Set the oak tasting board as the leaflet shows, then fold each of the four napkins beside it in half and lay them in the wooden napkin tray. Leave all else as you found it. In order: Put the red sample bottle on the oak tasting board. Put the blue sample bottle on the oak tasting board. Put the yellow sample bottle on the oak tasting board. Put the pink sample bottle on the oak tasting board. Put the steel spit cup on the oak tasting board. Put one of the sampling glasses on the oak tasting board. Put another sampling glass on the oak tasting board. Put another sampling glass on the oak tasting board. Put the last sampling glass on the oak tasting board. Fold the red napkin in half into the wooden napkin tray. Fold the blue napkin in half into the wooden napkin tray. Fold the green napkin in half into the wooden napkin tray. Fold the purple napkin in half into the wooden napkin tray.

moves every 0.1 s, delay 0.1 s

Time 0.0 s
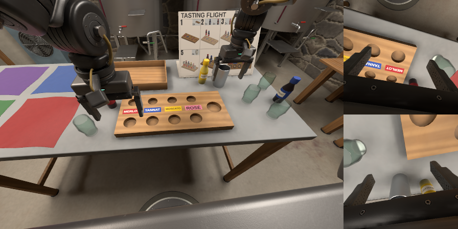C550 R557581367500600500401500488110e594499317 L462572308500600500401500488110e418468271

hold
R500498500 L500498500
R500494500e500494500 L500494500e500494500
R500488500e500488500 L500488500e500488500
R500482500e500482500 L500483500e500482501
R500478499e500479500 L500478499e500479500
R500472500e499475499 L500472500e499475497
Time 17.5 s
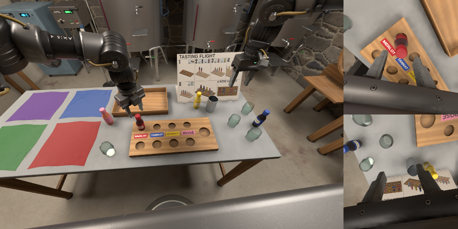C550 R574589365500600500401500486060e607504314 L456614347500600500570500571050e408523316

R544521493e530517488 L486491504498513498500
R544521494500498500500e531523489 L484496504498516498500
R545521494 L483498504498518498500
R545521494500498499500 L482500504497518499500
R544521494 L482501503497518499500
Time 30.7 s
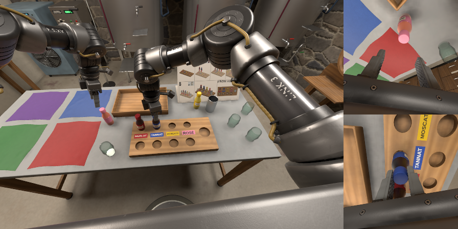C550 R478626349500600500537500407026e532530331 L405610360477596482561500420060e411519315

hold
hold
R500500499500500500524
hold
hold
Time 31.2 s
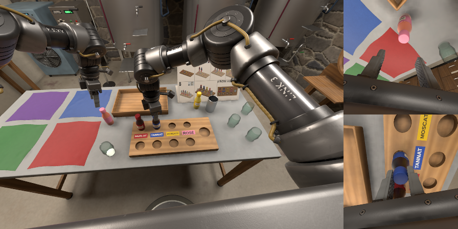C550 R478626349500600500537500407028e531530331 L405610360477596482561500420060e411519315

hold
hold
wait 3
R500497500
R500493500
R500488500
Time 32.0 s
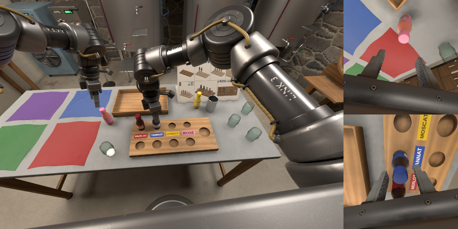C550 R478625349500600500537500407050e531530331 L405610360477596482561500420060e411519315

R501483500
R501476500
R502472501
R505472504
R511476507
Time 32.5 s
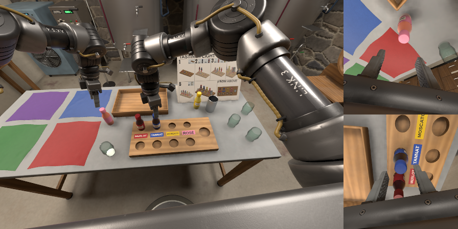C550 R478615350500600500537500407050e533524330 L405610360477596482561500420060e411519315

R518483513500501500500
R526488518500502500500
R533495523500503499500
R538499527500503499500e525497505
R539502528500503500500e526499505
